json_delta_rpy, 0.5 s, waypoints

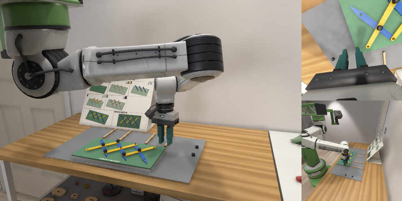R 716 -147 75, 0 0 -100, 8 100 0, 25. Base. Camera -76 -484 461, 87 43 -25, 44 -90 -4

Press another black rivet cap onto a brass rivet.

{"arm": {"position": {"x": 40.3, "y": -94.0, "z": -13.2}, "rotation": {"roll": -0.5, "pitch": -0.3, "yaw": 0.6}}, "base": {"forward": -0.4, "left": 0.5, "turn_left": 0.0}}
